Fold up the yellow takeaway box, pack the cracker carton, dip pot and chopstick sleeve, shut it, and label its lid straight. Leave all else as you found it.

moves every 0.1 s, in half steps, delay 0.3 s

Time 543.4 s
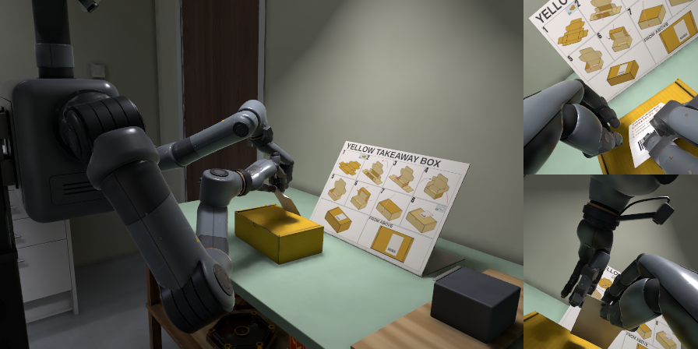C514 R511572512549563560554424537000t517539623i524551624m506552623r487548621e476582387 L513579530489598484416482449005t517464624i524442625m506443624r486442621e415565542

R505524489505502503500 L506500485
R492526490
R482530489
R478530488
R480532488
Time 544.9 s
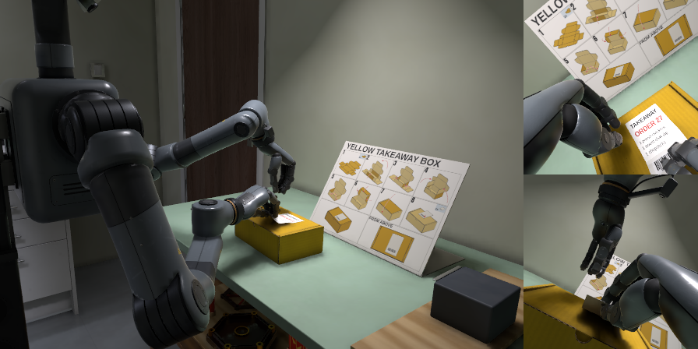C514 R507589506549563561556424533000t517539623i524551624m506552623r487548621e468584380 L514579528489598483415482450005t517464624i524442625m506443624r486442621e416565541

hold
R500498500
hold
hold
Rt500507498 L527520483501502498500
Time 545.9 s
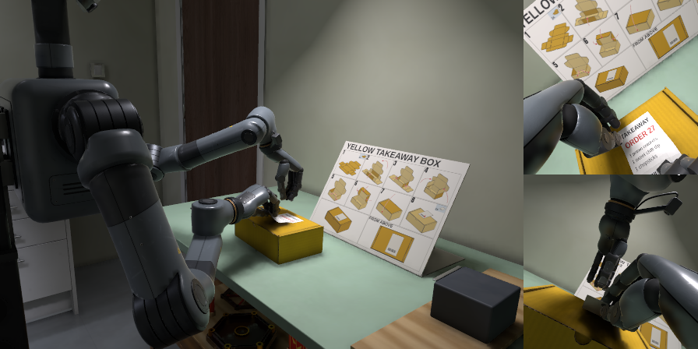C514 R507588507549563561556424533000t517538623i524551624m506551623r487548621e468584380 L523586520489598484415483451005t517464624i524442625m506443624r486442621e421564536

L501528498
R499500502 L500528500
L501518498500500500500
hold
hold
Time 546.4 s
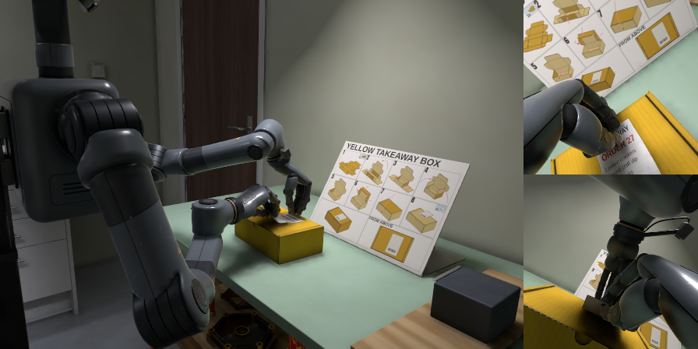C514 R507588507549563561556424533000t517538623i524551624m506552623r487548621e468584380 L524593517490598484415483451005t517464624i524442625m506443624r486442621e422564534

hold
L499502502
L500508500
L500512500
L500514500
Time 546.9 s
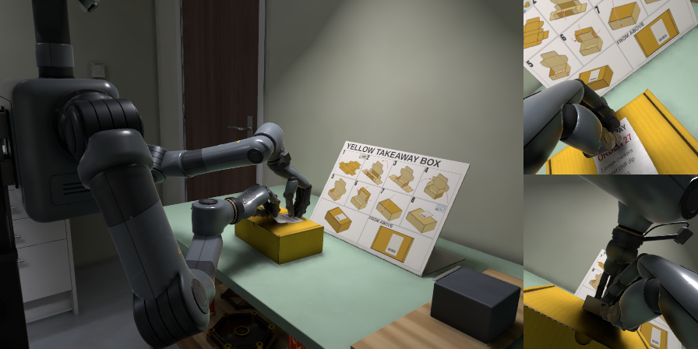C514 R507588507549563561556424533000t517538623i524551624m506552623r487548621e468584380 L524594517490598484415483451005t517464624i524442625m506443624r486442621e422564534

L498514499m500498501
L498516499i500499500
hold
Lm500496502r500499500
Li500498501
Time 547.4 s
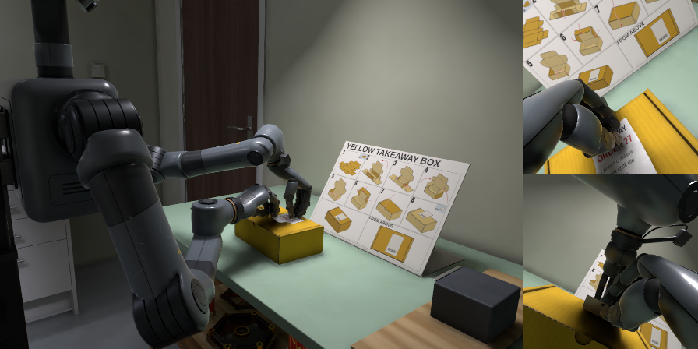C514 R507588507549562561556424533000t517538623i524551624m506551623r487548621e468584380 L525595517491598484414484451003t517464624i524444624m506445624r487443621e422565534

Lm500495502
L498516499i500497501
Lm500494503r500499500
hold
Li500496501m500494503
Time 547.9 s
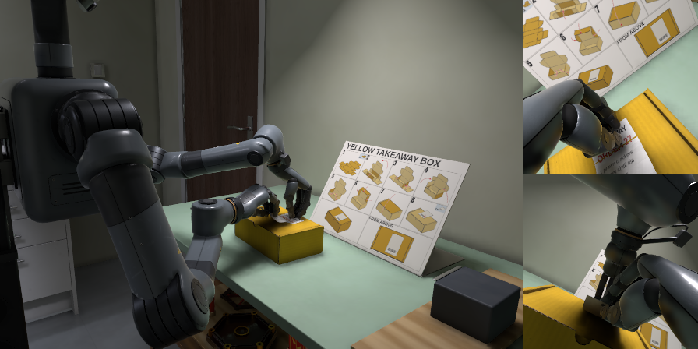C514 R507588507549562561556424533000t517538623i524551624m506552623r487548621e468584380 L525595517491598484414484451003t517464624i524444624m506444623r486443621e422565534

Lm500493503r500499501
Rt501504499i500497499m500498499
Rt500501500i500499500m500499500 Li500496502m500493504
R502498501t500499500i500501500m500501500r500501500 Li500496502m500493504
R502498501t500498500i500502500m500502500r500502500 Li500495502m500492504
R497498497t500498500i500503500m500503500r500503500
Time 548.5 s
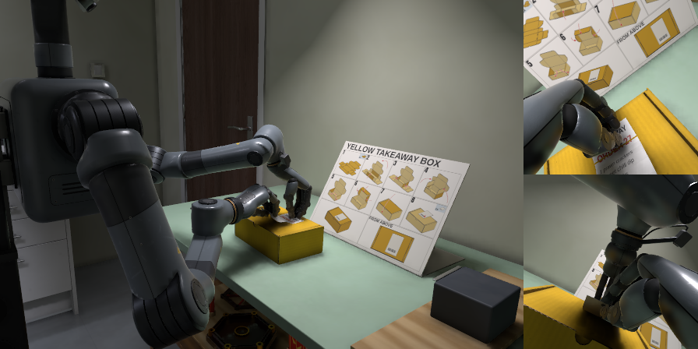C514 R507588507549562561556424533000t517538623i524551625m506552623r487548621e468584380 L525595517491598485414484451004t517464624i524443624m506444623r486442621e422565534

R486498490t500497500i500504500m500503500r500504500
R476498483t501493499i501510500m500508500r499512501 Lm500491504
R470498481t501492499r499510500 L498516499i500495501r500499500
R472498482t501493499m500506501
R477502486t501495500r500505499 Lr500501500
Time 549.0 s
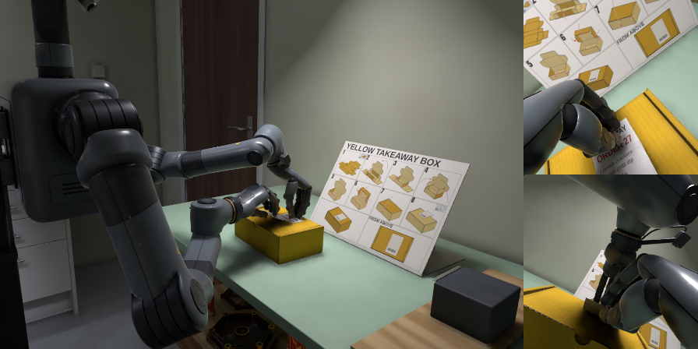C514 R504588505549562561556424533007t516533624i524557624m506557624r487554621e466584378 L525595517491598485414484451004t517464624i524443625m506443624r486442621e422565534

R468498479e488494476
R448492461t500499500e479490463
R436490445t500501501e469482446
R437496435e465470437 L498516501
R454500448t499502501
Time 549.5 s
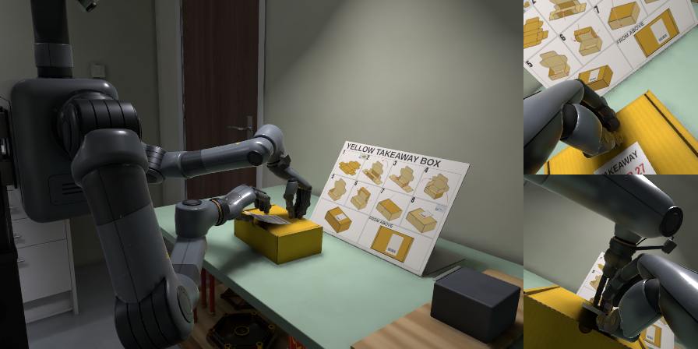C514 R496587499549562561555424534021t518525623i525563625m506562624r486563621e462583372 L525595517491598485414484451005t517464624i524442625m506443624r486442621e422565534

R480502474t499502500 Li500497500
Rt499502500
Rt500502500 L499516502i500498500
hold
Li500499501
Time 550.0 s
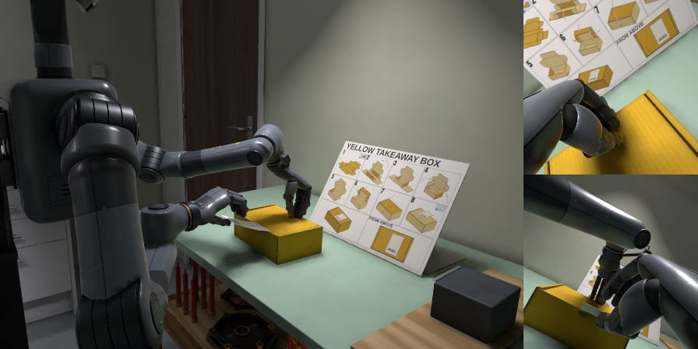C514 R484586487549562561555424534019t517527624i525563625m506562624r486563621e456578361 L525594517491598485414484451006t517464624i525441625m506442624r486442621e422565534

hold
R503504503 Lm500492504
Li500499500
Rt500500499 Li500500501
Li500500501
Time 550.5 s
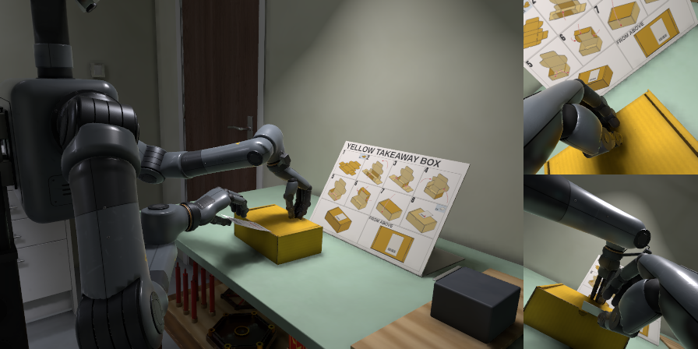C514 R484586488549562561555424534017t517529624i525563625m506562624r486563621e457578361 L525594517491598485414484451006t517464624i525441625m506443624r486442621e422565534

Li500501500m500492504
hold
Rt500499500i500498500m500497500r500498500 L499514502
Ri500495500m500495500r500496500 L498492501
Rt500499501m500495500r500496500 L498470501
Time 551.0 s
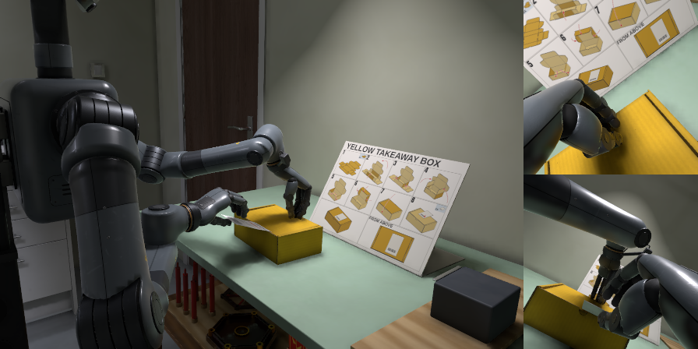C514 R484586488549562561555424534017t517529623i525563625m506562624r486563621e457578362 L525594517491598485414484451005t517464624i524442625m506443625r486442621e422565534

Ri500499500m500501500r500495500 L499466502
Rt501507499i500498499m500500499r500495500 L498474501500504500500m500504498
Rt502516495i500494497m500497498 L490484508500512500500m500507497
Rt503524491i499488495m500494497 L486490515501520498500m500506497
Rt502519492m500495498 L480494521502528499500
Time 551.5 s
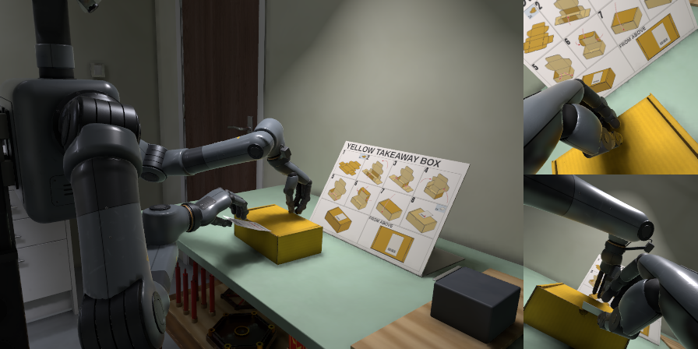C514 R484586488549563561555424534014t517528624i525559625m506559624r486558621e457578362 L524589517490598484414483451009t517464624i524442625m506435628r486442621e423563535

Rt501514495i499491497m500494498r500498500 L474494526502536499500
Rt501512495i499490496 L468494533503546497500
Ri499488496m500493498r500497500 L462496540503556495500
Rt501511496r500497500 L457496544503566495500
Rt501510497i499490496 L452496549503574495500
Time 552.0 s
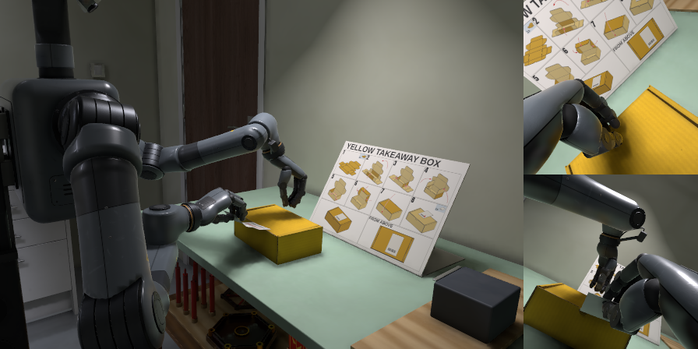C514 R484586488549562561555424534000t518543620i524554623m506556623r487554621e457578362 L519587522488599489405485474005t517464624i524442625m506442625r486442621e416563542

Rt501509497i499491497m500494498r500498500 L446496554503582495500
Rt501507498i499494498m500496499 L440498561505588495500
Rt501504499i500495498 L435498565505592495500
Rt500502500i500496499m500498499 L437500564505588495500
Rt500501500i500497499 L460498541503558497500
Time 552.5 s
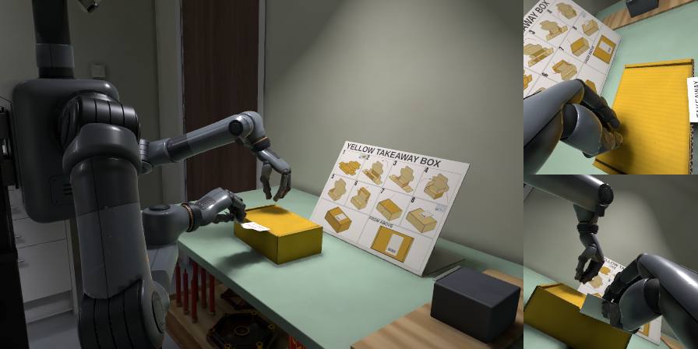C514 R484586488549562561555424534000t518542621i524553624m506554624r487551621e457578362 L506586536489599501409489539005t517464624i524442625m506442625r486442621e404560553

Rt500499500i500498499m500499499 L486498515500522500500
R501500498t500499500i500499499
Rt500498501m500501500
Rt500501500
Rt500502499m500499500
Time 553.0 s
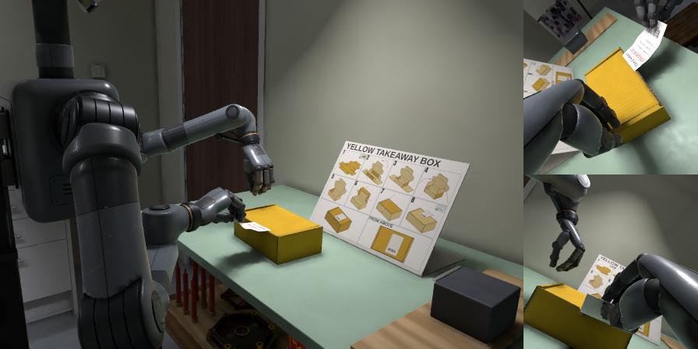C514 R484586488549562561555424534000t517539622i524553623m506553624r487550621e457578362 L496586546495600508440490579005t517464624i524442625m506442625r486442621e401556557

R498500499m500499500
R498498499i500498500m500498500r500499500
R498498499t500503500
Rt500504499
Ri500498499
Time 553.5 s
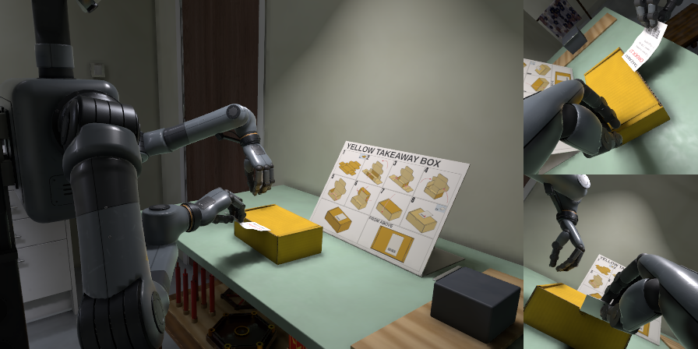C514 R484586488549562561555424534000t517538622i524553623m506554624r487550621e456578361 L496586546494600508439490579005t517464624i524442625m506442625r486442621e401556557

Rt500502499r500499500
Rt500501500i500499500 Lt500502500i500496500
Lt499518503i502477502m500488502r500495501
Lt499543499i505451495m500462500r498475502
Ri500498500 Lt500559489i506442486m500444492r496454498
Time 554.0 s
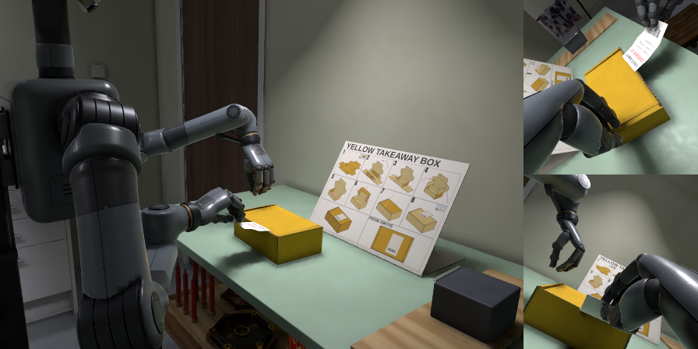C514 R484586488549562561555424534000t517538622i524553624m506553624r487549621e456578361 L496586546494599508439490579006t517464624i525442625m506442625r486442621e401556557

Rt501502500i500498499 Lt501551483i505454481m500446483r495443487
Rm500498500r500499500 Lt501532484i503476486r495454482
Ri500498499 Li501490492r497475486
Rt500503499 Lm500493495
Lt500503496r500495496
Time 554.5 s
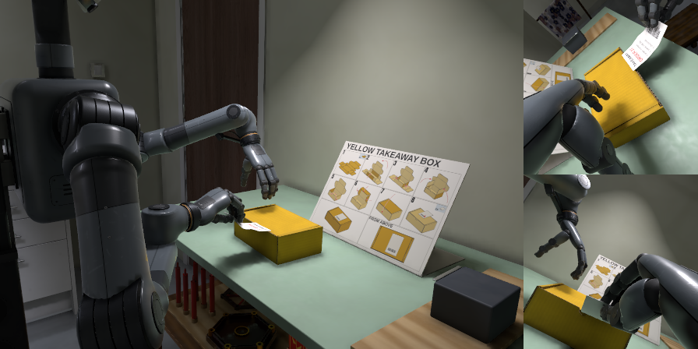C514 R484586488549562561555424534000t517538623i524552624m506553624r487549621e456578361 L496586546494600508439490579096t517526616i531376611m506380615r481388616e401556557

Lm500497498
Rt500501500i500498500
R500488500t500499500i500499500m500499500
R504458501501500502500
R514432508
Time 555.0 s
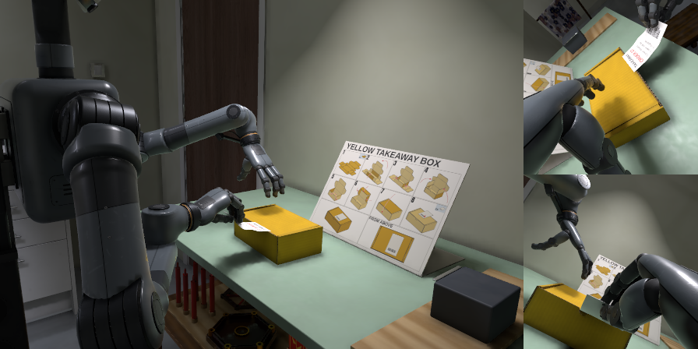C514 R484586488549562561555424534000t517538623i524552624m506552625r487548621e456578361 L496586546494600508439490579096t517536606i532371606m506369608r480369604e401556557

R533426523i500501500e524518535
R553438541501502498500e541524555
R573466559e550524567
R583490568e553518572
R579502567500500500500t500499501e548512567
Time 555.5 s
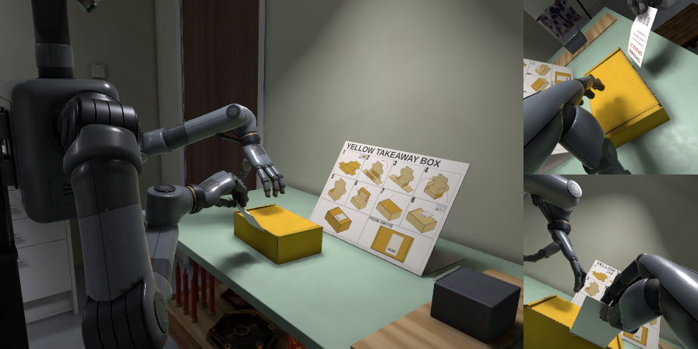C514 R489572491548563561556424533000t517537623i524552624m506552625r487548621e461581368 L496586546494599508439490579096t517536607i532371606m506369608r479369604e401556557

R569508558e539506554 L500500500
R557516542e527502538
R540520527
R519514513
hold
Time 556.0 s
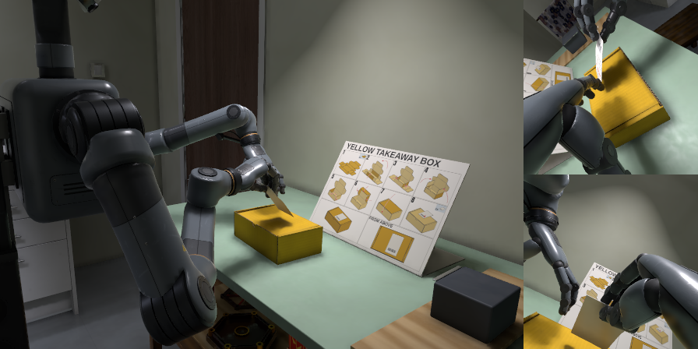C514 R509571508548563561556424533000t517536624i524553624m506552625r487548621e472584385 L496586547494599508439490579096t517536607i532371606m506369608r479369604e401556557

hold
R506496502498496499500
R511496505499494498500
R504506499
R490520491500498500500
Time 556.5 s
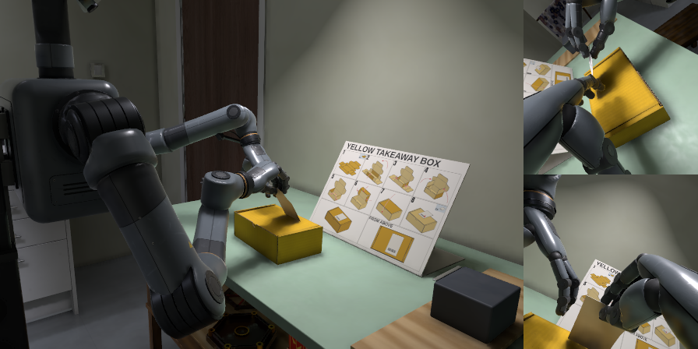C514 R513573510548563561556424533000t517536624i524553624m506552625r487548621e474584386 L496586546494599508439490579096t517536607i532371606m506369608r479369604e401556557

R481526487
R477526486
R476528487
R480530488e486500484
R486532492
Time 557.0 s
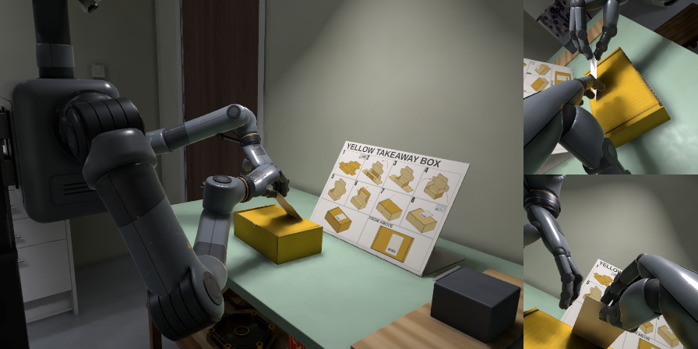C514 R511577509547563562555424535000t517536624i524553624m506552625r487548621e471584382 L496586546494600508439490579096t517536607i532371606m506369608r479369604e401556557

R489532493
R491532494
R493530496
R496520499
R498506499
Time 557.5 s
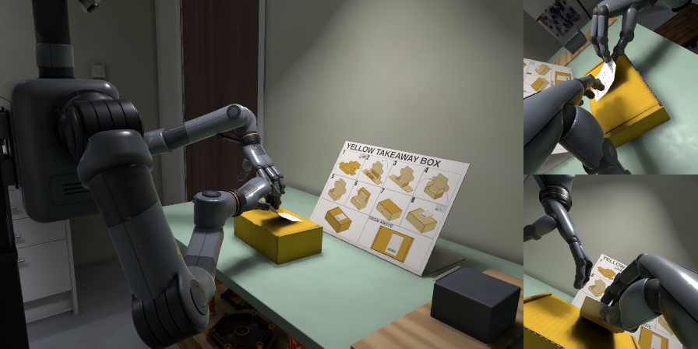C514 R507585506547562562555424535000t517536624i524553624m506552625r487548621e466585379 L496586546494599508439490579096t517536607i532371606m506369608r479369604e401556557

hold
hold
Li500503504m500503505r500503504
hold
Li500504504m500503505r500503504
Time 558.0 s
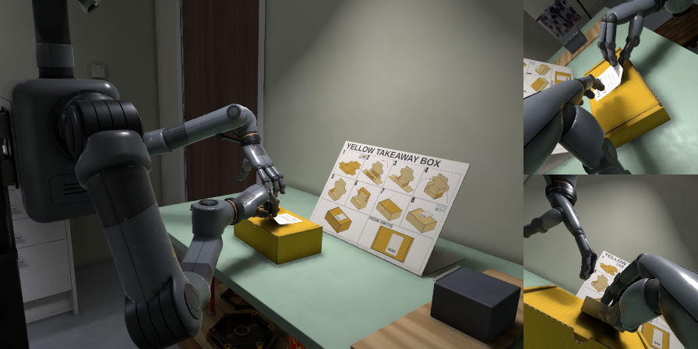C514 R506588506547562562555424535000t517536624i524553624m506552625r487548621e465585379 L496586546494599508439490579096t517536607i532371606m506369608r479369604e401556557

Li500501502m500504505r500503504
Lm500504504
Li500498499m500504504r500500501
Li500497498m500501503r500498499
Li500497498r500497499
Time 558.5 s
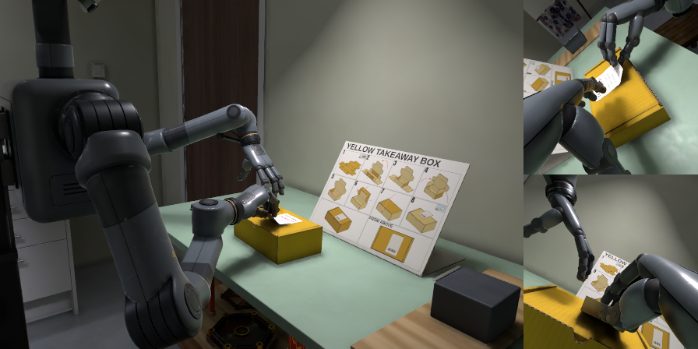C514 R506588506547562562555424535000t517536624i524553624m506552625r487548621e465585379 L496586546494599508439490579096t517536607i531373611m506374615r480373610e401556557

Lm500498500
Li500498499m500496499r500498499
Li500498499m500496499r500497498
Li500498499m500497500
L503500495501500498500i500498498m500497499r500498499
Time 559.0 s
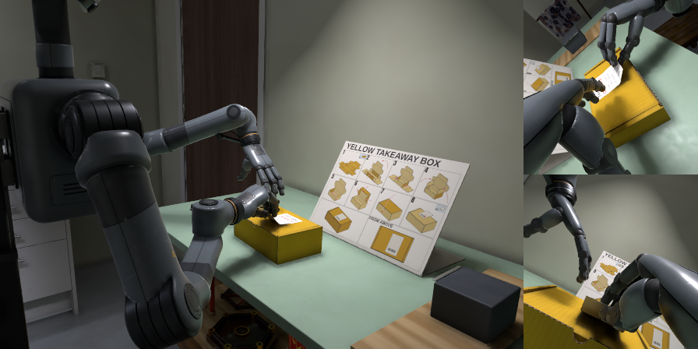C514 R506588506547562562555424535000t517536624i524553624m506552625r487548621e465585379 L496586546494599508439490579096t517536607i532369608m506372618r480370609e401556557

L525502469505502491500m500496499r500498499
L547506440508502486500i500499499r500498499
L549512434510502484500m500496499
L537518446510502486500m500496498
L520526466506502491500
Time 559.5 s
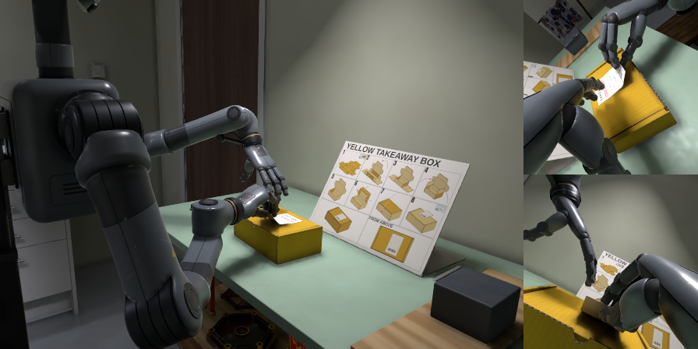C514 R506588506547562562555424535000t517536624i524553624m506552625r487548621e465585379 L501587540500599511440491579096t517536607i532367606m506367617r479366607e404557555

L509528482503500495500m500499499
L505528491
L503524495
L501516498
hold
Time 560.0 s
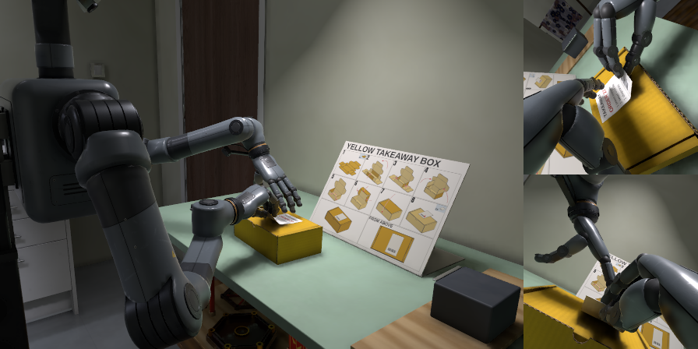C514 R506588506547562562555424535000t517536624i524553624m506552625r487548621e465585379 L508594532507598517440491579096t517536607i532367606m506364615r479365606e406561551

hold
hold
L499500502
L500506500
L500512500
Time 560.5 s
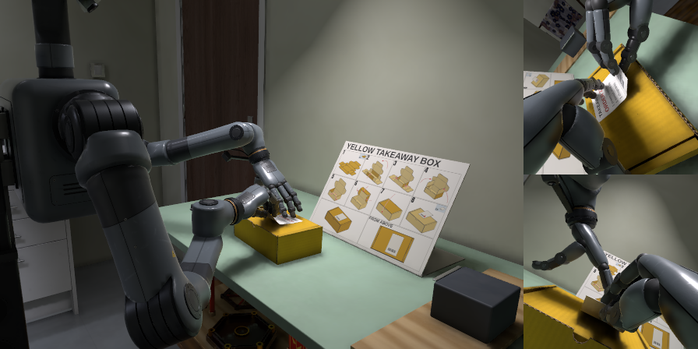C514 R506588506547562562555424535000t517536624i524553624m506552625r487548621e465585379 L508595532507598517440491579096t517536607i532367606m506364615r479365606e405562551

L500514500
L500512500
L500514500m500501501
L500516500m500502502
Lm500503504
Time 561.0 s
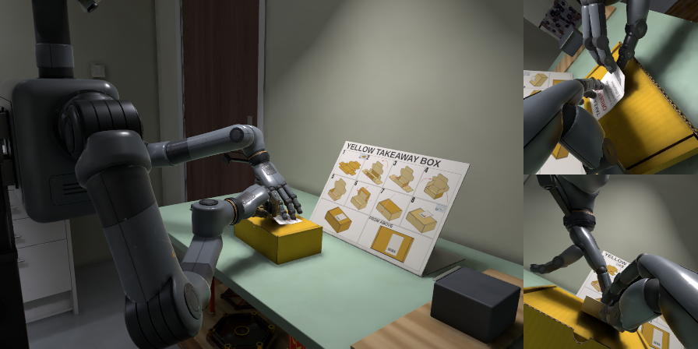C514 R506588506547562562555424535000t517536624i524553624m506552625r487548621e465585379 L508597532508598516440492579096t517536607i532367606m506363614r479365606e405563551

L500514500m500504504
L501514498i500501502m500506505
L501516498503500505500i500500501m500508505
Lm500507504
L500518500m500505503
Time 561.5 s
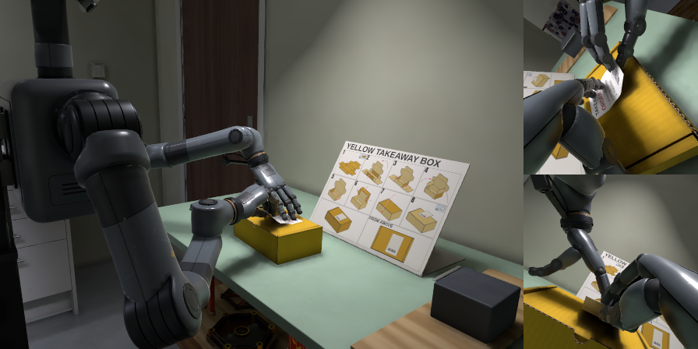C514 R506588506547562562554424535000t517536624i524553624m506552625r487548621e465585379 L508598532510598515439494579096t517536607i532367606m506362615r479365606e404563551

Li500497497m500505502
hold
Li500496496m500506503
L500516500m500507505
Li500496496m500506505
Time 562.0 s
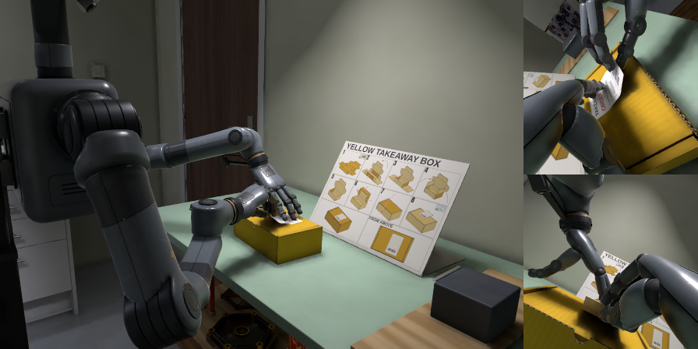C514 R506588506547562562555424535000t517536624i524553624m506552625r487548621e465585379 L508598532510599514439495579096t517536607i532366606m506362613r479365606e404564550

Lm500504504
Li500496496m500504504
Li500499499
Rm500501500 Lm500506505
Rt500499500i500503501m500503500r500504501 L501518498i500501501m500508505
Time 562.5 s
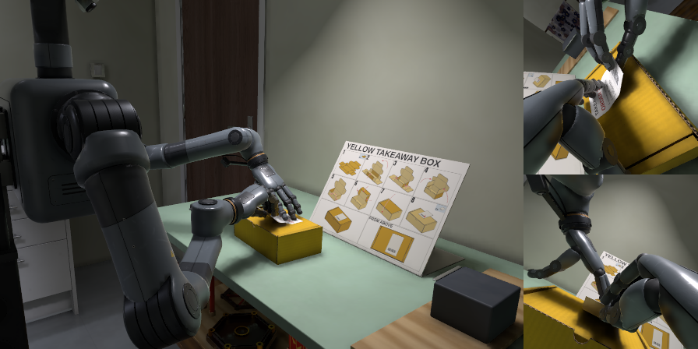C514 R506588506547562562554424535000t517536624i524553624m506552625r487548621e465585379 L508598532511599514439496579096t517536607i533363604m506361614r479365606e404564550

Rt500496500i501508501m500508500r499510501 Lm500509506
R504500501t500494500i501510501m500511500r499514500 L500518500m500510506
Ri501508500m500509500r499510500 Li500501500m500510506
Rt500496500r499507500 Lm500511506
Rt500497499 Li500499499
Li500496496
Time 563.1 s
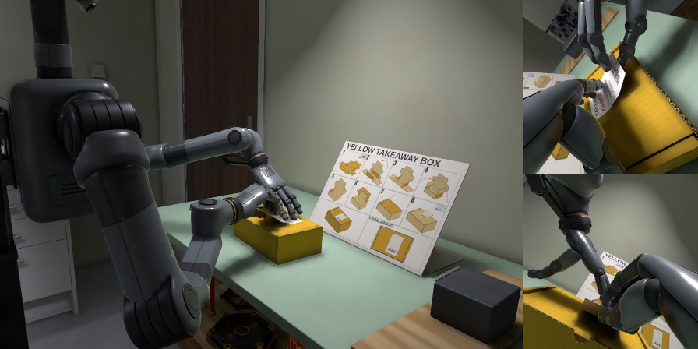C514 R506588506547562562554424535013t517531624i525561625m506561625r486559621e466585379 L508598532511598513439496579096t517536607i532365605m506362614r479365606e404564550

Rt499499499 Lm500509506
Rt499500500 L498518501i500496496m500508505
Rt499501500 Lm500507505
R501498498 Li500496496m500507505
Li500498498m500506505
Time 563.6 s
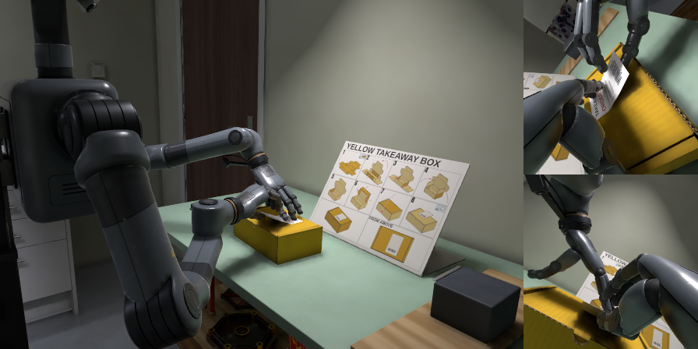C514 R506588506547562562555424535020t517528623i525564625m506564625r486564621e466585379 L508598532511599513440496580096t517536607i532365606m506363614r479365606e404564550

R495500495t500501500 Li500501500m500506505
R488500491 L500518500m500507505
R482498489t501502500 Lm500509506
R478496488t502502500 Li500496496m500511507
Rt501501500 Li500496496
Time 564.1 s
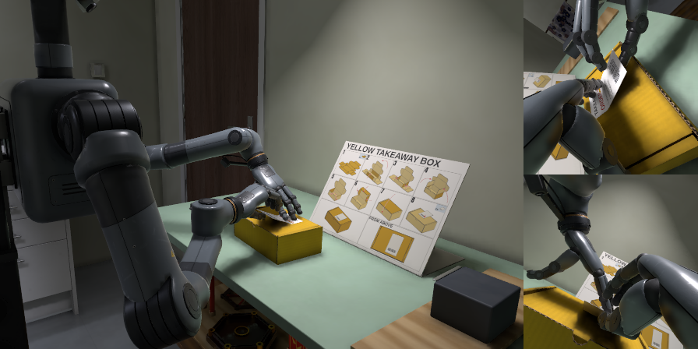C514 R506588505548562562555424535019t515528623i525564625m506564625r486564621e465585378 L508598532511599513440496580096t517536607i532365605m506361614r479365606e403564550

hold
R503502503 L499520502i500499499
Lm500511507
hold
Li500499499
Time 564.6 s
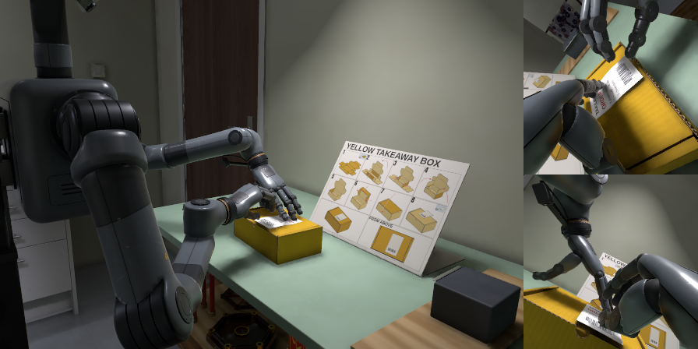C514 R502587503547562562554424535017t517530623i525564625m506564625r486564621e463585376 L508598531511598513440496580096t517536607i532365606m506362614r479365606e404564550

R506502502
R506504502
hold
R504502501
hold
hold
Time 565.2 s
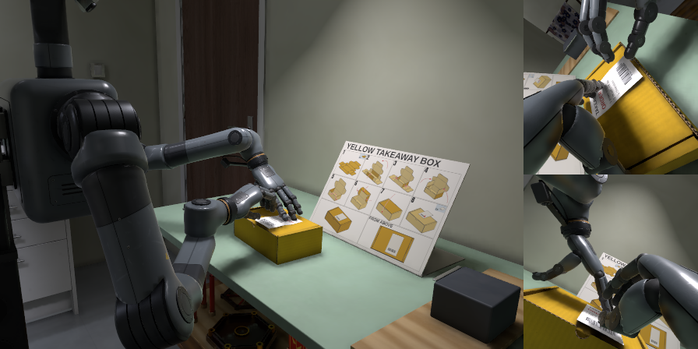C514 R502587503547562562554424535017t517530623i525564625m506564625r486564621e463585376 L508599531511598513440496580096t517536607i532366606m506362614r479365606e403564550

R487488488
R471474476e492492477
R483470473e499486473
R510474472
R532476459
R547478442499500502500
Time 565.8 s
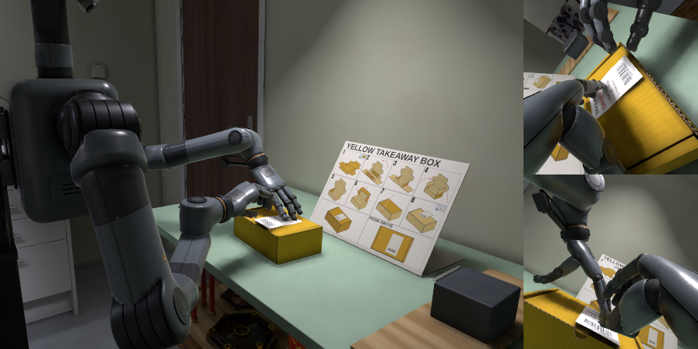C514 R498584500547562562554424535017t517530623i525564625m506564625r486564621e462583372 L508599531511598513440496580096t517536607i532366606m506361614r479365606e404564550

R561478427
R577480415e502424422
R596482404e492416421
R604486406e477430438
R570494440e480464468
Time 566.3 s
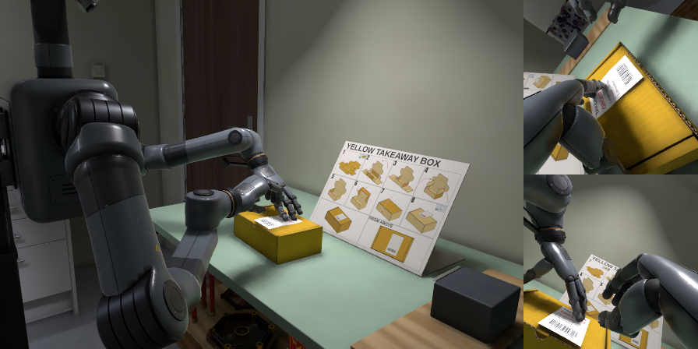C514 R509576485547563562555424535017t517530623i525564625m506564625r486564621e464569356 L508599531511598513440496580096t517536607i532366606m506362614r479365606e404564550

R529500479e492490492
Re500502500
R503502503498502499500
hold
hold
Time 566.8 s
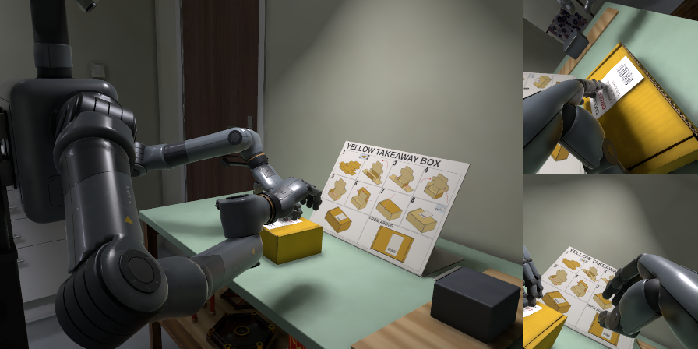C514 R525573469547562563554424535017t517530623i525564625m506564625r486564621e461560347 L508599531511598513439496580096t517536607i532366606m506362614r479365606e404564550

L498520501
L494520500
L492520498
L488520497
L487520494
